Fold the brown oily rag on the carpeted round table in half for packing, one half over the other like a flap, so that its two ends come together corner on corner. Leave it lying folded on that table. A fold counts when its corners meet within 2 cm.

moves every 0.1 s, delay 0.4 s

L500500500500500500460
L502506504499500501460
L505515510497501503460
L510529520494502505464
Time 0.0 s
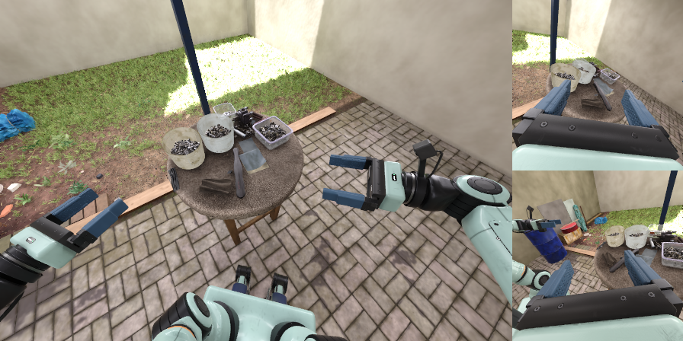C554 R539584305410524537539505592094e570566211 L416589294537518591593484466094e462563214

L514541528491503507500
L517550534489503509500
L518554536488504510500
L518556536488504510500
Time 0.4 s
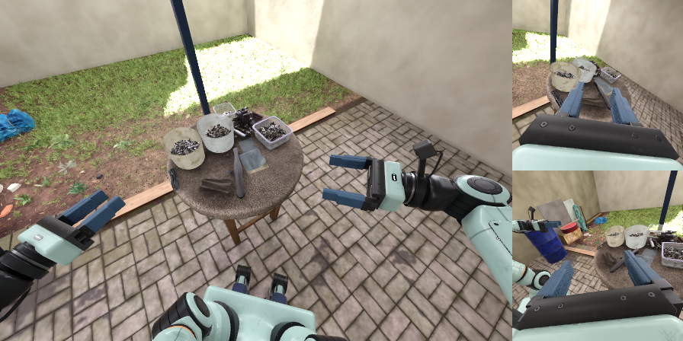C554 R539584305410524537539505592094e570566211 L416592296537521591593485466035e462563214

L517556536488503510500
L517557535488503510500
L517556534488503510500e481497529
L516557533488504510500e478498532
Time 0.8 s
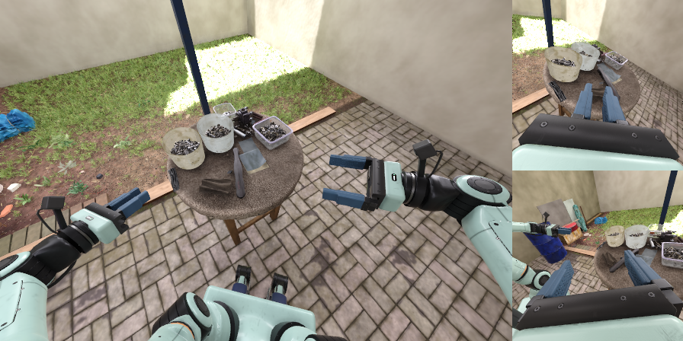C554 R539584305410524537539505592094e570566211 L422609307538536585593490463022e460562219

L515557532488503510500
L513552527489503509500
L510542520492502507500
L506527512495501504500
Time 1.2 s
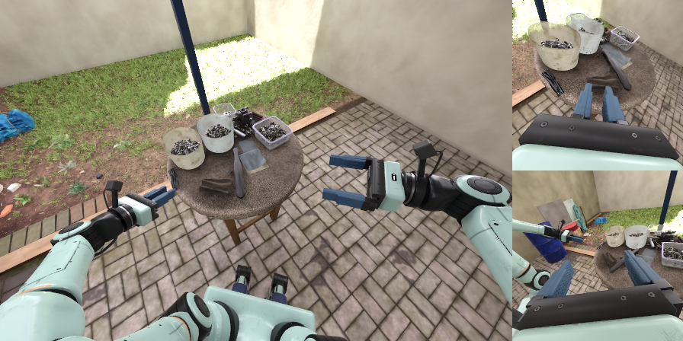C554 R539584305410524537539505592094e570566211 L428629320536552578592496460022e454560227

hold
L501504502499500501500
hold
hold
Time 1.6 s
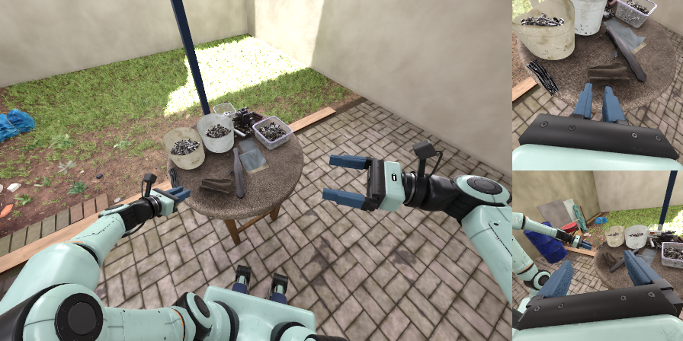C554 R539584305410524537539505592094e570566211 L433647329533565569590500457022e444561239

L500501501
L501505508
L504511516
L506517524
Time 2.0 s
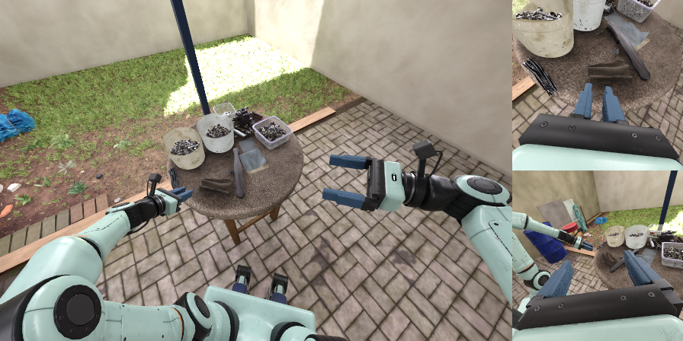C554 R539584305410524537539505592094e570566211 L433648329532566568590500457022e443561240

L507521528
L507525528501501499500
L507529526
L505533520
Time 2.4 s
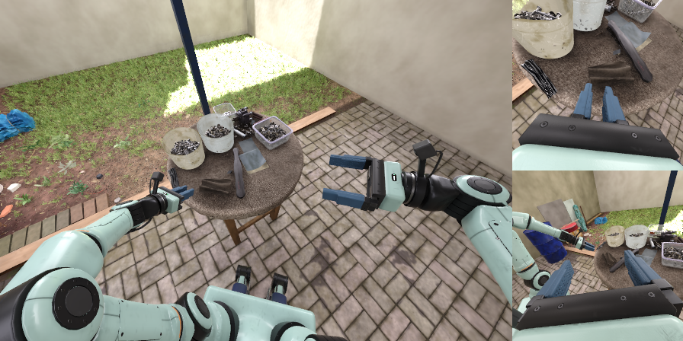C554 R539584305410524537539505592094e570566211 L434651334532566568590500457022e440562244

L504534515501501500500
L503528508
L501520503
L500510500
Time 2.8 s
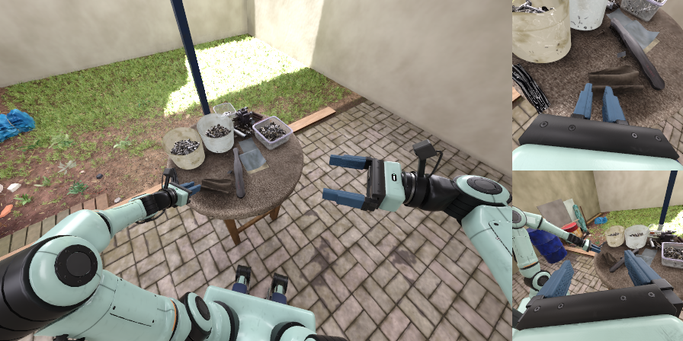C554 R539584305410524537539505592094e570566211 L436659342534565568590500456022e433565252

L500504500
hold
hold
hold
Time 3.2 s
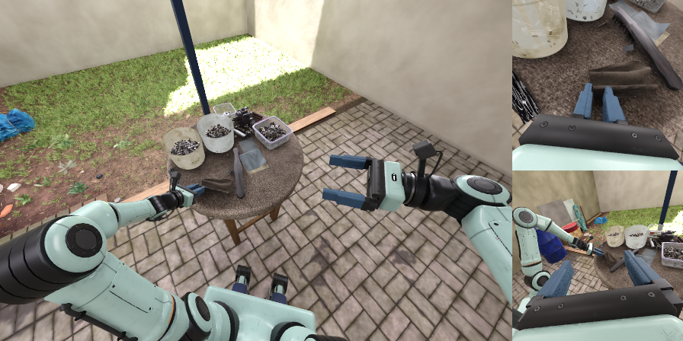C554 R539584305410524537539505592094e570566211 L437668345534564568589500455022e427570261

L500501500
L500502500
L500503500
hold
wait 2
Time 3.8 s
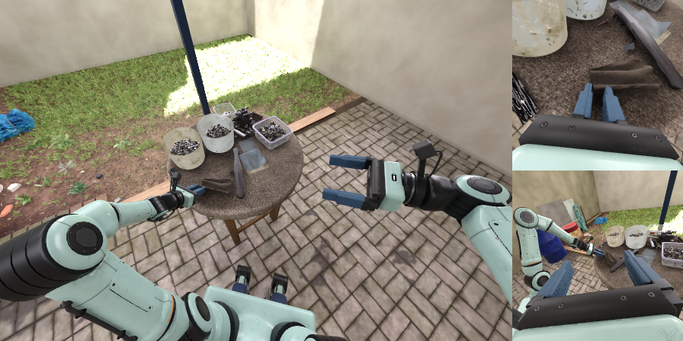C554 R539584305410524537539505592094e570566211 L437669345534564569589500455022e426571262

L500502500500500500490
L500502500500500500490
L500502500499500500491
L499502500499500500494
hold
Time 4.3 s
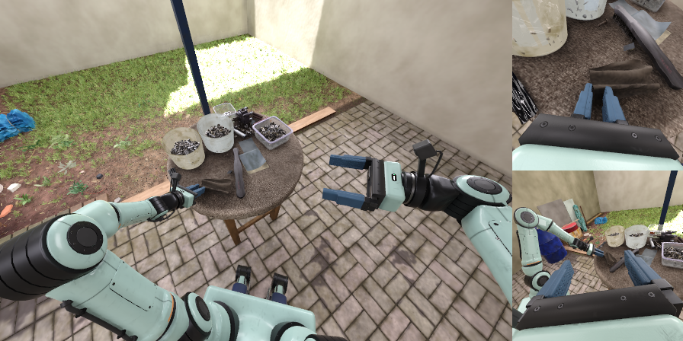C554 R539584305410524537539505592094e570566211 L437669345534564569589500455018e426571262

L498502500500499501495
hold
L499502500
hold
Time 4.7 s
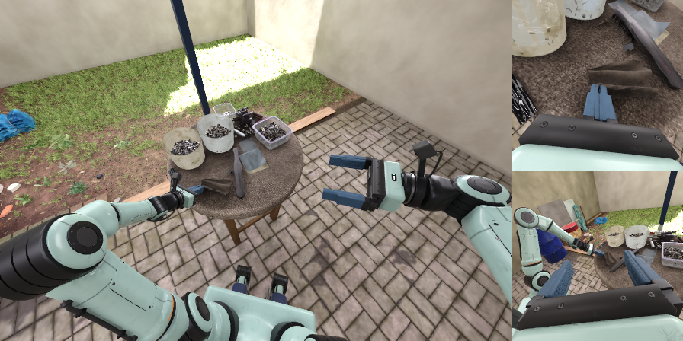C554 R539584305410524537539505592094e570566211 L438669345535564568589499455003e426571262

hold
L499496500500501501500
L499489500501503503500
L501480500503506506500
